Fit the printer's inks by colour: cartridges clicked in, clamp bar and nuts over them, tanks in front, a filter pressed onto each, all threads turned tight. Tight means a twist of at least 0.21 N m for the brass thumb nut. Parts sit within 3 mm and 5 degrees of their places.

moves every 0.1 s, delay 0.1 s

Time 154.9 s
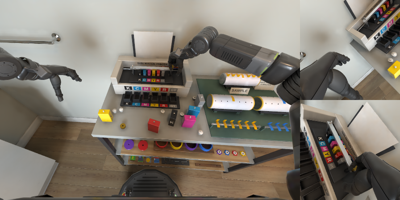C552 R529598377500600500447500585023t515519625i515571625m507543574r490540566l479539559e598552301 L413591338500600500475500403096t515512623i521394624m504394625r487393622l472396602e364566252 E500550

R498499522
R507498523i500501500
R509499515
R505498506
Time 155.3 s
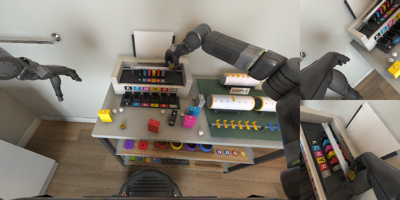C552 R527598385500600500447500585025t515519625i515574625m507543574r490540566l479539559e591552305 L413591337500600500475500403096t515512623i521394624m504394625r487393622l472396602e364566252 E500550

hold
hold
hold
R501499499500501500500t500506500i500494500
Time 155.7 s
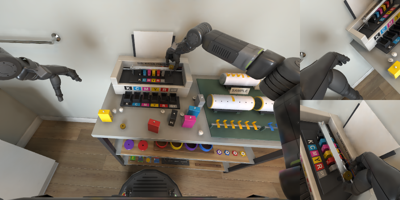C552 R527598387500600500447500585025t515519625i515575626m507543574r490540566l479539559e590553305 L413591337500600500475500403096t515512623i521394624m504394625r487393622l472396602e364566252 E500550

R501499499500502500500
R501499499500504500500t500506500i500494500
R501499499500507500500t500505500i500494500
R501499499500511500500t500505500i500494500
